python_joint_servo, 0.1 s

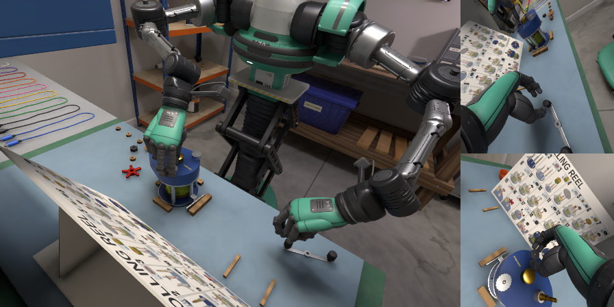R joints 84 20 -92 86 51 -58 52, 563 49 152, 2 0 -100, 91 41 2, 24, tips 14 26 124, 23 65 125, 6 65 125, -9 40 58, -22 40 52. L joints 65 69 -77 78 122 -58 -77, 487 350 83, 0 -3 -100, -35 94 -3, 31, tips 15 -24 124, 24 -70 126, 6 -70 125, -10 -40 66, -22 -39 59. Torso joints 293. Base. Camera 857 358 525, -70 -38 -60, -56 82 12
right.servo_j([1.470, 0.351, -1.598, 1.498, 0.893, -1.015, 0.903])
right.gripper.move(0.024)
right.move_thumb(0.014, 0.026, 0.124)
right.move_index(0.023, 0.065, 0.125)
right.move_middle(0.006, 0.065, 0.125)
right.move_ring(-0.009, 0.040, 0.058)
right.move_little(-0.022, 0.040, 0.052)
left.servo_j([1.129, 1.200, -1.350, 1.370, 2.133, -1.020, -1.339])
left.gripper.move(0.031)
left.move_thumb(0.015, -0.024, 0.124)
left.move_index(0.024, -0.070, 0.126)
left.move_middle(0.006, -0.070, 0.125)
left.move_ring(-0.010, -0.040, 0.066)
left.move_little(-0.022, -0.039, 0.059)
torso.move(0.293)
base.move(0.000, 0.000, 0.000)

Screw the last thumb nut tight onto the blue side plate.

right.servo_j([1.481, 0.392, -1.598, 1.421, 1.232, -0.820, 0.322])
right.gripper.move(0.025)
right.move_thumb(0.015, 0.026, 0.124)
right.move_index(0.023, 0.066, 0.125)
right.move_middle(0.006, 0.067, 0.125)
right.move_ring(-0.009, 0.039, 0.060)
right.move_little(-0.022, 0.040, 0.054)
left.servo_j([1.128, 1.199, -1.350, 1.369, 2.133, -1.020, -1.340])
left.move_thumb(0.015, -0.023, 0.124)
left.move_little(-0.021, -0.039, 0.059)
